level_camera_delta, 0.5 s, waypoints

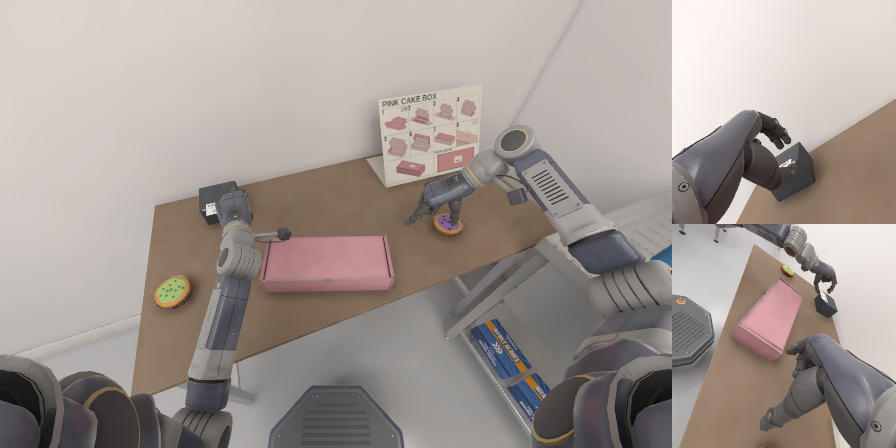R 242 480 407, 0 100 0, -100 0 0, 71, tips 15 -12 123, 15 104 124, 6 44 74, -10 40 68, -21 38 61. L -257 501 481, -23 71 67, 23 71 -67, 30, tips 15 -24 124, 23 -69 125, 6 -70 126, -10 -40 66, -21 -39 60. Base. Head 0 50. Camera 633, 0 77 64, 100 0 0

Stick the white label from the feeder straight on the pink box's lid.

R500500500500500500501t500500500i500501500m500500500r500500499l500501499 L500500500500500500501t500500500i500500501m500500500r500500499l500500500 B489546507 E501500
